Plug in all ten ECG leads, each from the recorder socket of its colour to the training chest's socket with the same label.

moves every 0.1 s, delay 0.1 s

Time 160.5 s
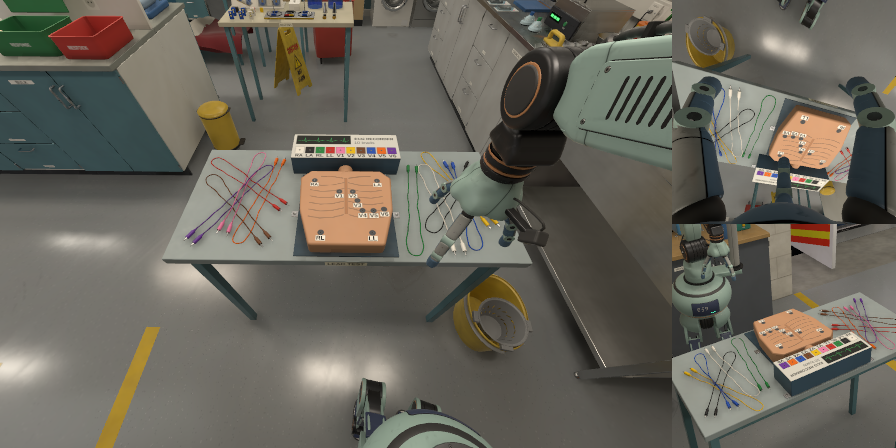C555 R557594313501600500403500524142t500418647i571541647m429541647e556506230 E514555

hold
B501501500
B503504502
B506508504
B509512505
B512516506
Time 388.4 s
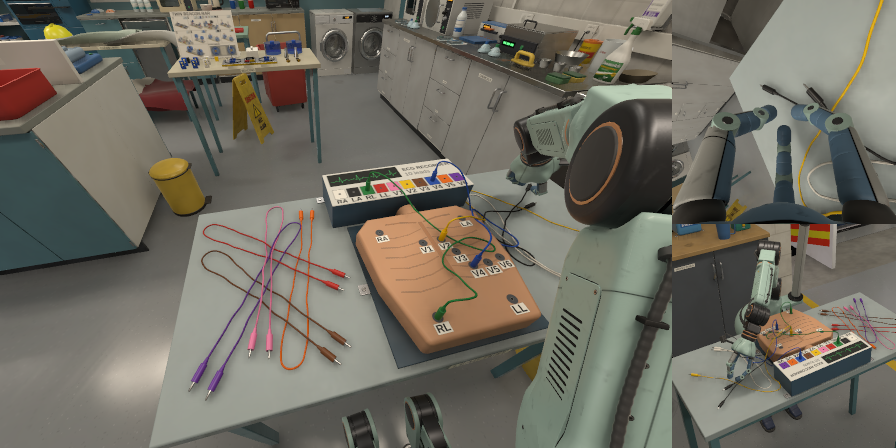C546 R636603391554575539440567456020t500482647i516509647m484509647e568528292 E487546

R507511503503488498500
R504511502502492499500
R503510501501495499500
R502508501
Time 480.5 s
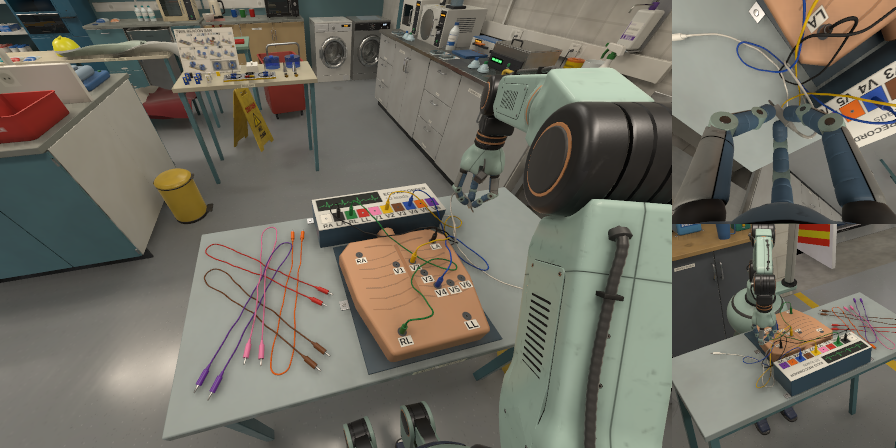C546 R588606378505600494447508585012t500480647i511502645m490500645e564532300 E487546

R455491498512512506500
R454492493513513506500
R455494488513513506500
R454495485513513505500
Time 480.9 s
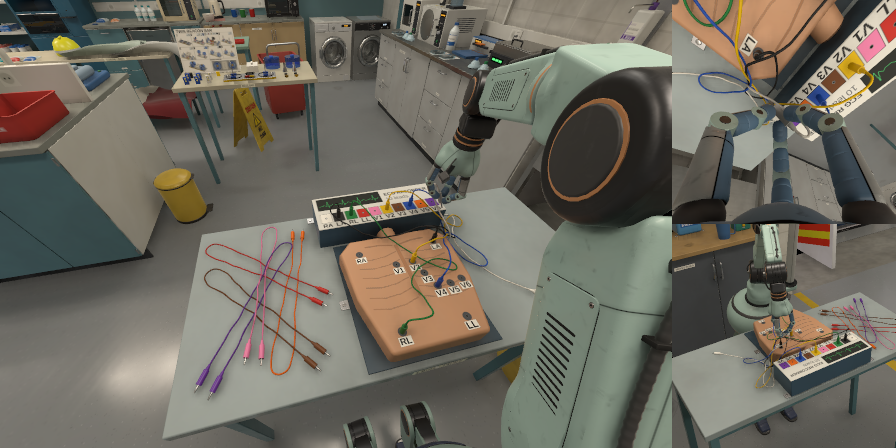C546 R568602378497599513465487593012t500480647i511502645m490500645e557522288 E487546

R456497483513512504500
R456499480513512504500
R458500478513512503500
R461501478513511502500
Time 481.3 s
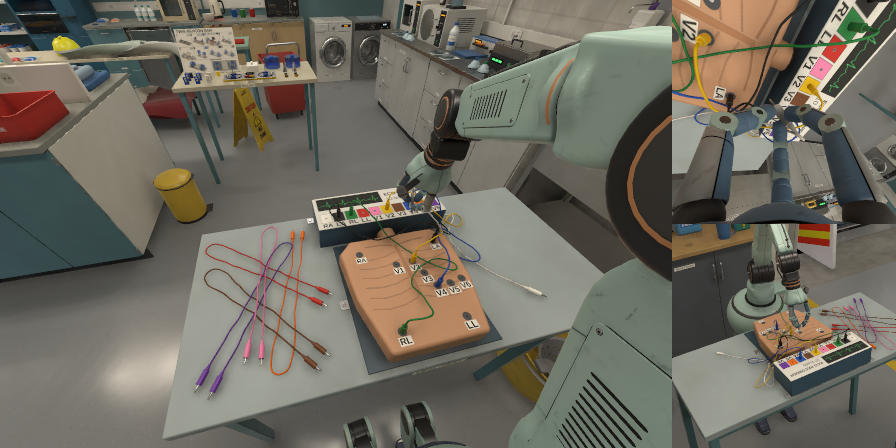C546 R548601370496594533483466593012t500480647i511503646m490500645e551513270 E487546

R465502480511510501500
R471502482509509501500
R476502484508508501500
R479503486507507500500
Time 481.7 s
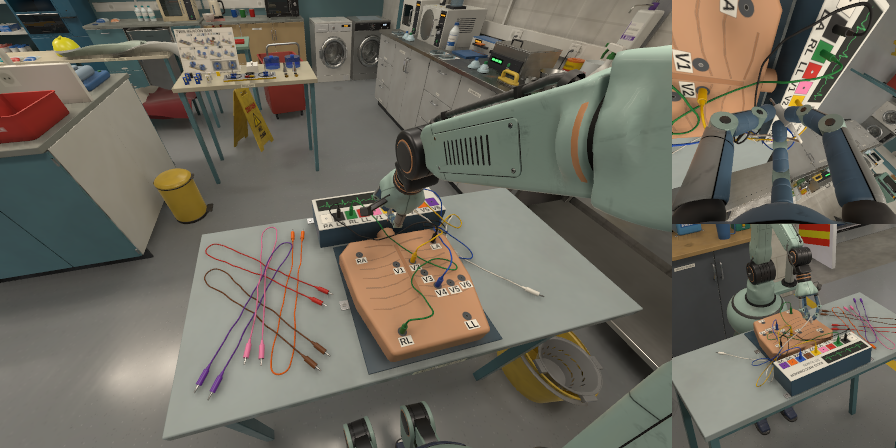C546 R534602362501587549497451587012t500480647i510503646m489500645e550510256 E487546

R481503487506506500500
R483503488505505500500
R483503487505505500500
R483504487506506500500
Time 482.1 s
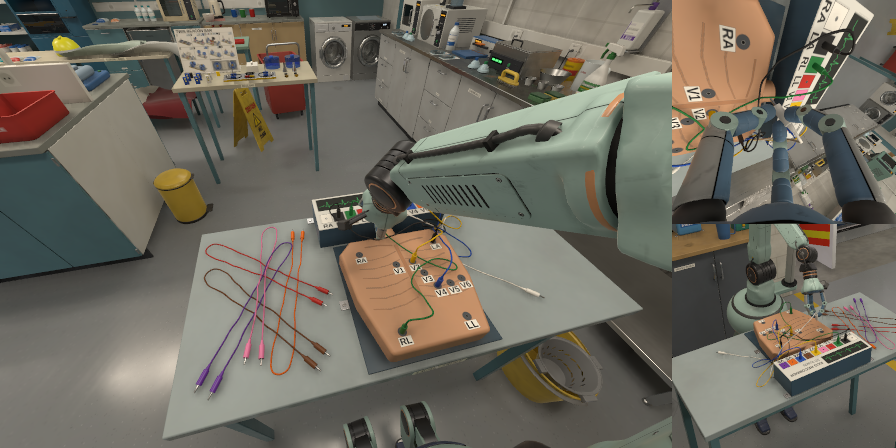C546 R526603357505582556504443582012t500480647i510503646m489500645e552509252 E487546

R482504486506506500500
R482505485506506499500
R481506484507507499500
R479507483508508499500
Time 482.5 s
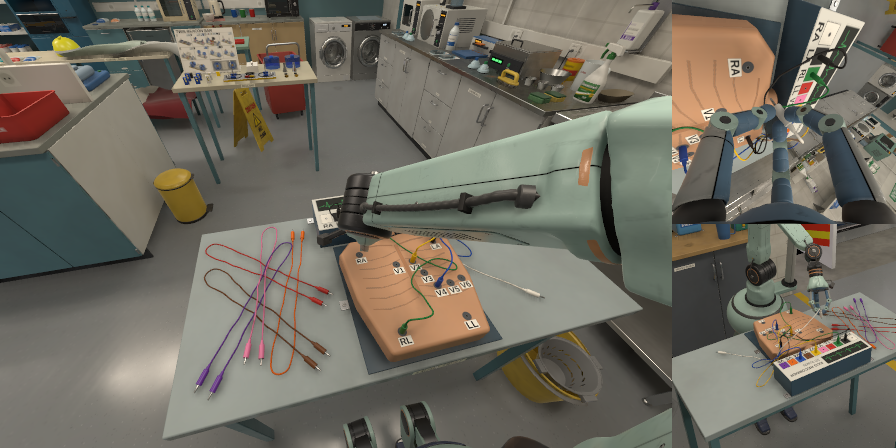C546 R519605351512577563510436576012t500480647i510503646m489500645e553509251 E487546

R479509482508508498500
R480510483508507498500
R485510487506505499500
R490510491504504499500
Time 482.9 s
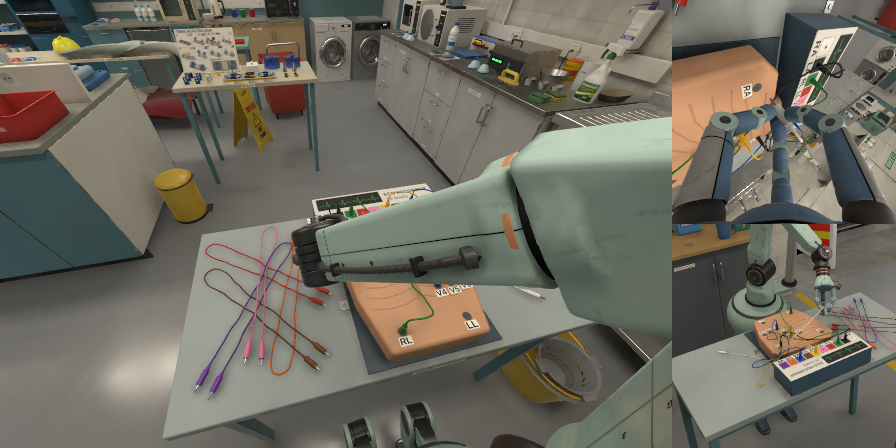C546 R510608344520568570516427566012t500480647i510503646m489500645e549510256 E487546

R494508494
R497506497
hold
hold
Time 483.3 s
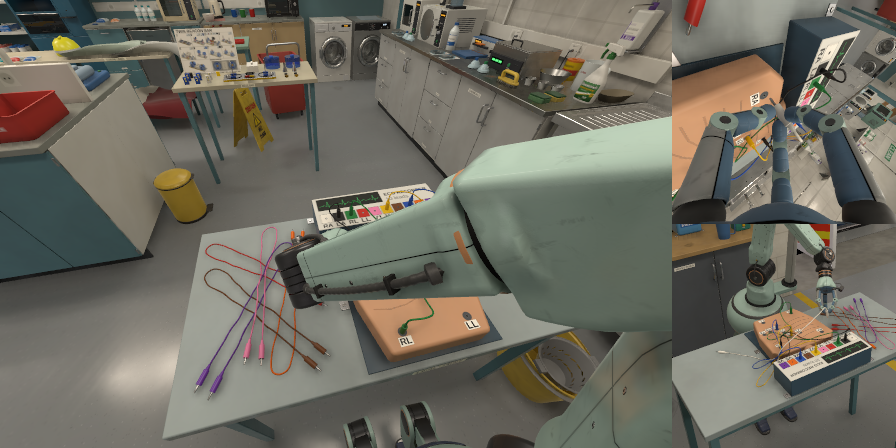C546 R508611341523566571518425564012t500480647i510503646m489500645e545511260 E487546

hold
R500500500
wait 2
R501504502500500497500
R502508503500500495500
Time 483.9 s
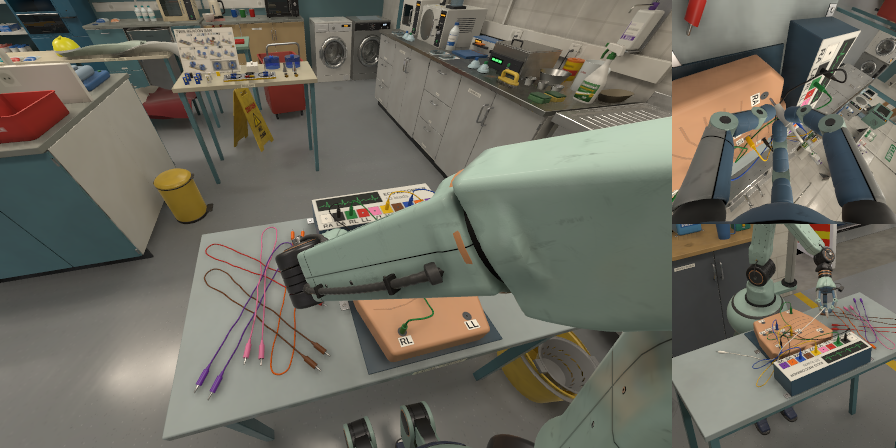C546 R508612342523566571518425564012t500480647i510503646m489500645e545511260 E487546

R503512505499500493500
R504513506499499491500
R506514507499499491500
R508512508499500492500
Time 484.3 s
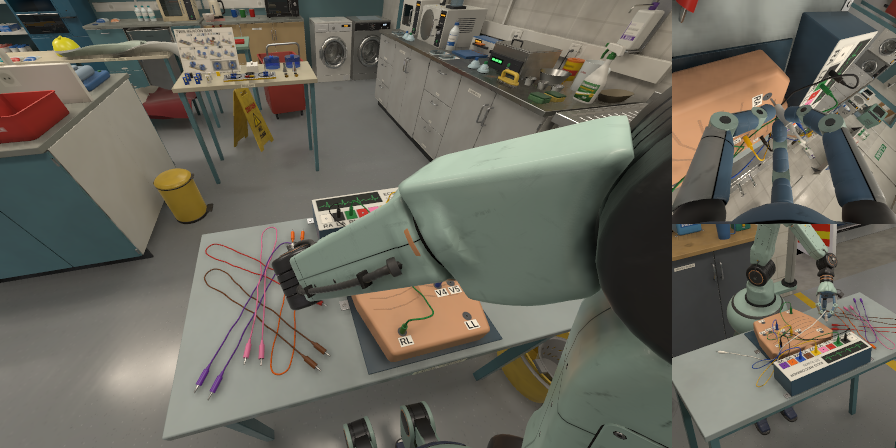C546 R510617344530564571508424565012t500480647i510503646m489500645e540513264 E487546

R510509509500500495500
R510505509
R508501507
R506499504
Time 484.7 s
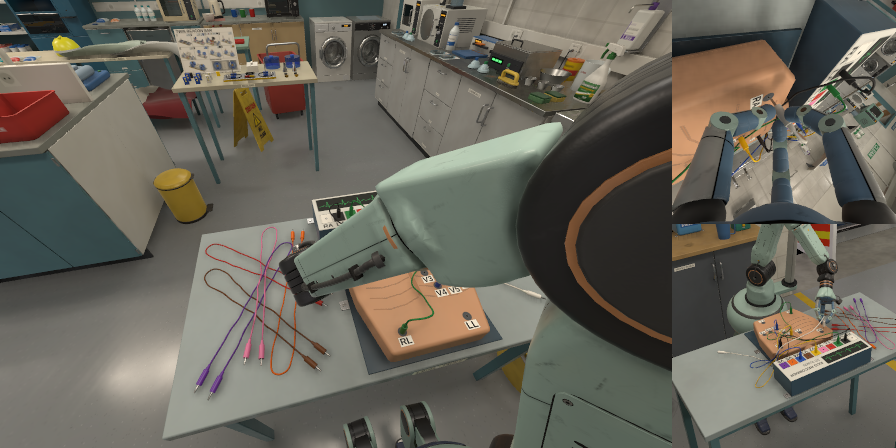C546 R514620348534562571504424565012t500480647i510503646m489500645e536515268 E487546

hold
hold
hold
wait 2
R501501501499501502500
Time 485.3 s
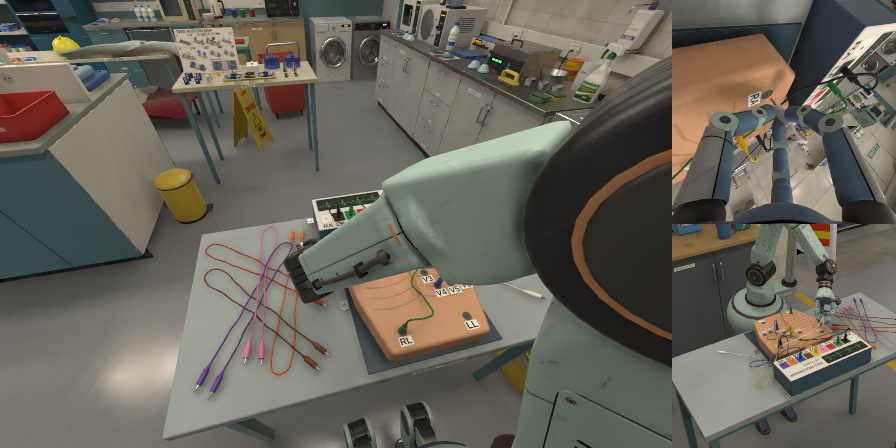C546 R515620348534562571504424565012t500480647i510503646m489500645e537514268 E487546

R501502501497501503500
R502502501498501503500
R502503501499501502500
R502503501499500501500
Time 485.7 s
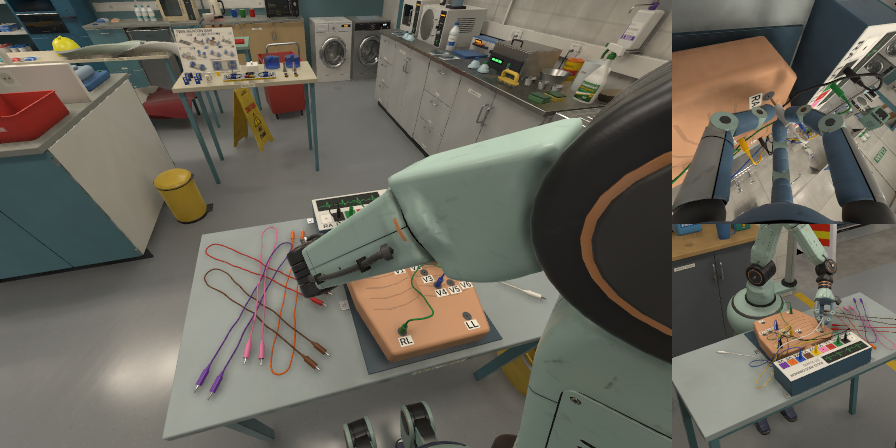C546 R515620349532565569507426567012t500480647i510503646m489500645e538514268 E487546

R502503502
R503502502
R503502502
R502502502
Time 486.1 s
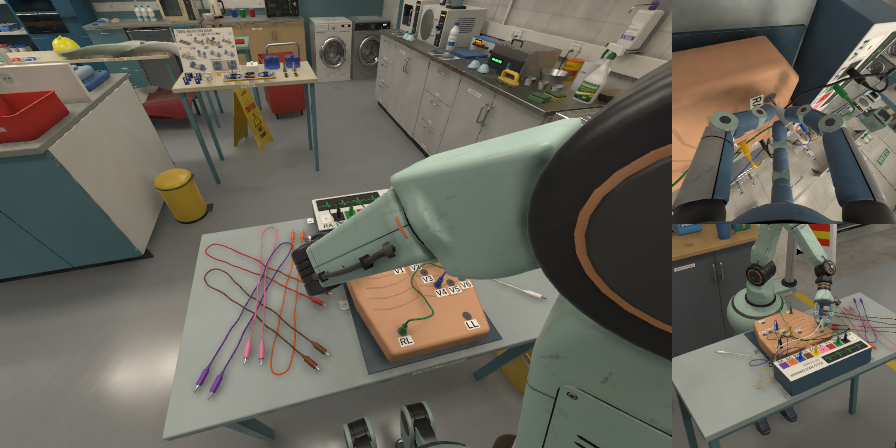C546 R516622349532566568508427568012t500480647i510503646m489500645e538514269 E487546

R502502501
R501503500
R500504500
R499505500
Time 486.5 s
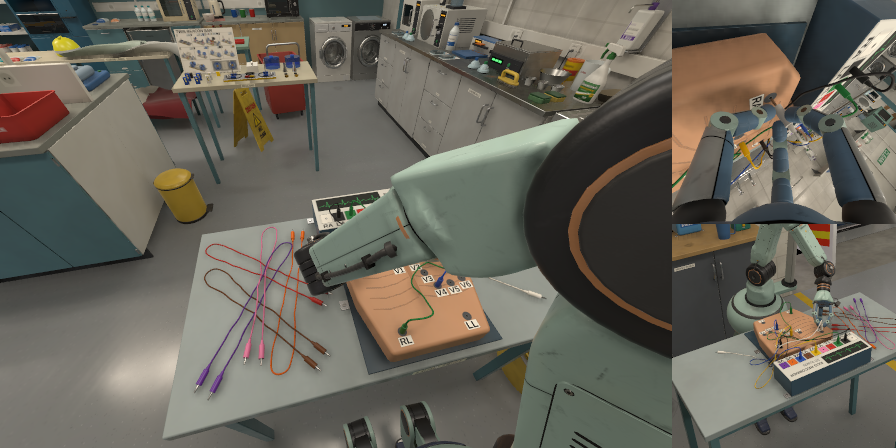C546 R517622350532566568508427567012t500480647i510504646m489500645e538515269 E487546

R499507500
R500507499
R500507499
hold
